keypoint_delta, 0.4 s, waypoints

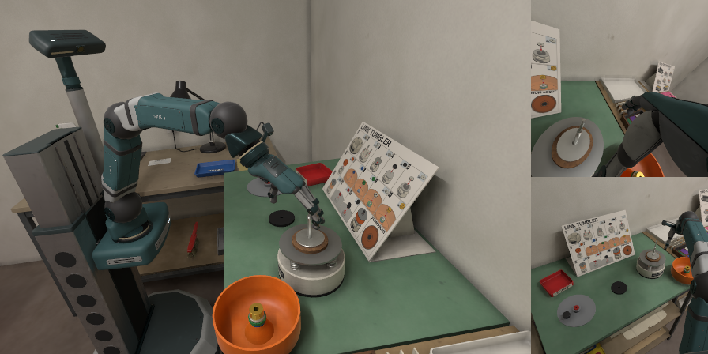R 36 347 533, 17 97 15, 67 0 -74, 96, tips 15 -19 119, 21 114 119, 4 115 120. Camera 575, -4 44 90, 100 8 0

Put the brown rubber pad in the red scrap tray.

R528480538516494513514495510t500498499i500501500m500500499
